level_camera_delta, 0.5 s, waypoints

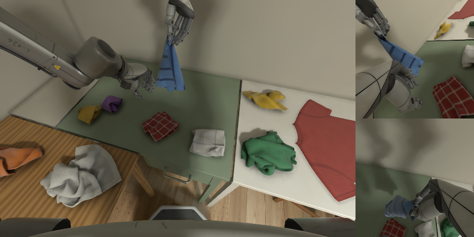R -21 271 553, -30 92 -26, 67 40 62, 0, tips 18 46 134, 26 55 136, 7 52 136, -11 51 131. L -131 421 439, -4 100 6, -61 2 -79, 31, tips 15 -27 134, 25 -75 135, 6 -75 135, -11 -76 131. Base. Head 0 53. Camera 1393, 0 80 59, 100 0 0

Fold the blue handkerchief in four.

R486501508500531500500t505538478i493476488m498488493 L541482477524511530500t500501500i500500500m500500501r500500500 B500500500 E500500
